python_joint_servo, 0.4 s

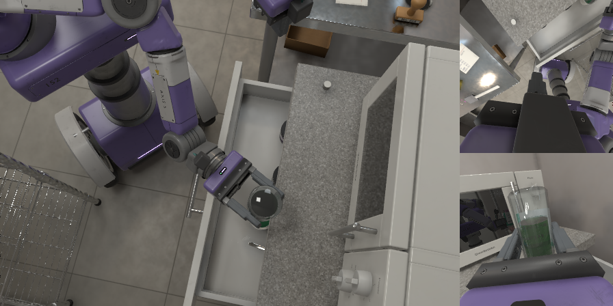R joints -60 106 -55 88 42 -65 -148, 627 104 241, 95 26 17, 27 -96 -5, 60. L joints 10 8 0 113 -23 59 3, 378 295 371, 0 0 -100, 0 -100 0, 0. Torso joints 280. Camera 675 -11 1040, -22 14 -97, 56 83 0
right.servo_j([-1.053, 1.856, -0.955, 1.528, 0.740, -1.133, -2.575])
right.gripper.move(0.060)
left.servo_j([0.167, 0.133, 0.001, 1.967, -0.407, 1.023, 0.046])
left.gripper.move(0.000)
torso.move(0.280)

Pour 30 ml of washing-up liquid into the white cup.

right.servo_j([-1.054, 1.871, -0.960, 1.518, 0.751, -1.132, -2.585])
right.gripper.move(0.050)
left.servo_j([0.167, 0.132, 0.001, 1.968, -0.407, 1.023, 0.046])
